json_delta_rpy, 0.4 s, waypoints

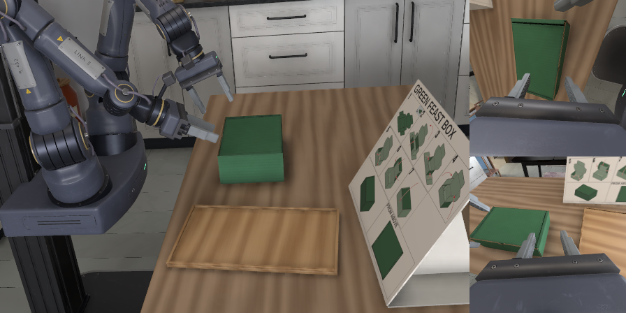R 420 -171 161, 83 22 -51, 25 -97 0, 50. L 417 -23 178, 37 0 -93, -93 -2 -37, 69. Base. Camera 616 -1375 699, -11 89 -45, 99 8 -8

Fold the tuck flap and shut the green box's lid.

{"right": {"position": {"x": -1.3, "y": -3.4, "z": 3.8}, "rotation": {"roll": -0.3, "pitch": -0.6, "yaw": -0.1}}, "left": {"position": {"x": -0.7, "y": -0.3, "z": 6.3}, "rotation": {"roll": 0.1, "pitch": 0.0, "yaw": 0.1}}, "base": {"forward": 0.0, "left": -0.1, "turn_left": 0.0}}
